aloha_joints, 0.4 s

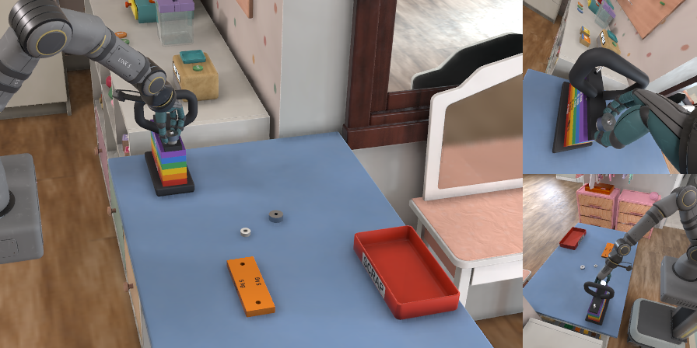R joints 20 34 45 112 -12 13 -25, 477 209 143, -1 -1 -100, 65 76 -1, 31, tips 12 18 104, 20 61 105, 6 62 106. Torso joints 554. Base. Camera 201 -1485 1081, 24 82 -52, 96 -27 2
[0.346, 0.586, 0.783, 1.946, -0.207, 0.222, -0.431, 0.39, 0.012, 0.018, 0.104, 0.020, 0.061, 0.105, 0.006, 0.062, 0.106, 0.554, 0.000, 0.000, 0.000]

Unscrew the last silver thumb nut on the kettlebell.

[-0.617, 0.390, -0.169, 2.030, -0.181, 0.090, 0.315, 0.57, 0.013, 0.010, 0.104, 0.020, 0.068, 0.105, 0.006, 0.069, 0.106, 0.554, 0.000, 0.000, 0.000]
